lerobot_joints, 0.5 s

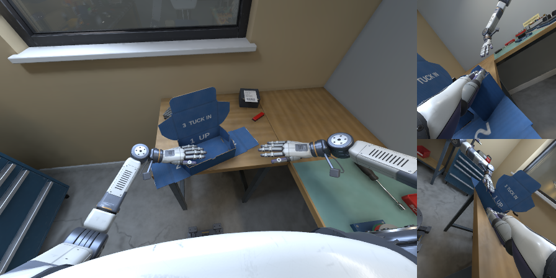R joints 1 81 -30 99 132 -43 -91, 413 -367 915, 13 17 -98, 35 91 21, 28, tips 56 104 74, 27 141 101, 4 154 102, -17 144 98, -39 120 89. L joints 15 20 -24 86 86 -70 -71, 464 47 868, -4 -47 -88, -13 88 -46, 29, tips 52 -105 74, 27 -144 96, 5 -154 102, -18 -144 98, -40 -123 85. Torso joints 798. Base. Head -7 52. Camera 120 -9 1503, 61 -7 -79, -12 -99 0
{"right_j1.pos": 0.8, "right_j2.pos": 80.6, "right_j3.pos": -30.2, "right_j4.pos": 99.3, "right_j5.pos": 132.3, "right_j6.pos": -42.7, "right_j7.pos": -91.2, "right_grip.pos": 29, "right_thumb_x.pos": 55.5, "right_thumb_y.pos": 103.9, "right_thumb_z.pos": 74.5, "right_index_x.pos": 26.7, "right_index_y.pos": 140.6, "right_index_z.pos": 100.6, "right_middle_x.pos": 3.8, "right_middle_y.pos": 153.8, "right_middle_z.pos": 101.6, "right_ring_x.pos": -17.5, "right_ring_y.pos": 144.4, "right_ring_z.pos": 98.5, "right_little_x.pos": -39.0, "right_little_y.pos": 120.3, "right_little_z.pos": 88.6, "left_j1.pos": 15.5, "left_j2.pos": 20.4, "left_j3.pos": -23.7, "left_j4.pos": 85.9, "left_j5.pos": 86.4, "left_j6.pos": -70.5, "left_j7.pos": -70.8, "left_grip.pos": 30, "left_thumb_x.pos": 52.4, "left_thumb_y.pos": -105.3, "left_thumb_z.pos": 74.0, "left_index_x.pos": 27.1, "left_index_y.pos": -144.2, "left_index_z.pos": 96.4, "left_middle_x.pos": 4.9, "left_middle_y.pos": -153.5, "left_middle_z.pos": 101.9, "left_ring_x.pos": -17.5, "left_ring_y.pos": -144.3, "left_ring_z.pos": 98.0, "left_little_x.pos": -39.8, "left_little_y.pos": -122.6, "left_little_z.pos": 85.0, "t1.pos": 797.9, "forward.pos": 0.0, "left.pos": 0.0, "turn_left.pos": 0.0, "pan.pos": -6.7, "tilt.pos": 52.1}

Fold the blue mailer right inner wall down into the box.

{"right_j1.pos": 16.9, "right_j2.pos": 65.0, "right_j3.pos": -35.8, "right_j4.pos": 77.8, "right_j5.pos": 122.9, "right_j6.pos": -57.1, "right_j7.pos": -99.9, "right_grip.pos": 30, "right_thumb_x.pos": 55.8, "right_thumb_y.pos": 104.2, "right_thumb_z.pos": 74.7, "right_index_x.pos": 27.1, "right_index_y.pos": 143.6, "right_index_z.pos": 96.9, "right_middle_x.pos": 3.9, "right_middle_y.pos": 153.8, "right_middle_z.pos": 101.7, "right_ring_x.pos": -17.4, "right_ring_y.pos": 141.9, "right_ring_z.pos": 100.4, "right_little_x.pos": -38.9, "right_little_y.pos": 122.4, "right_little_z.pos": 85.6, "left_j1.pos": 15.7, "left_j2.pos": 19.8, "left_j3.pos": -23.8, "left_j4.pos": 83.3, "left_j5.pos": 87.0, "left_j6.pos": -70.9, "left_j7.pos": -72.3, "left_grip.pos": 32, "left_thumb_x.pos": 57.4, "left_thumb_y.pos": -103.5, "left_thumb_z.pos": 74.7, "left_index_x.pos": 27.1, "left_index_y.pos": -144.4, "left_index_z.pos": 96.7, "left_middle_x.pos": 4.4, "left_middle_y.pos": -153.3, "left_middle_z.pos": 102.1, "left_ring_x.pos": -17.6, "left_ring_y.pos": -144.5, "left_ring_z.pos": 97.8, "left_little_x.pos": -40.0, "left_little_y.pos": -123.0, "left_little_z.pos": 84.7, "t1.pos": 796.4, "forward.pos": 0.0, "left.pos": 0.0, "turn_left.pos": 0.0, "pan.pos": -6.7, "tilt.pos": 52.0}
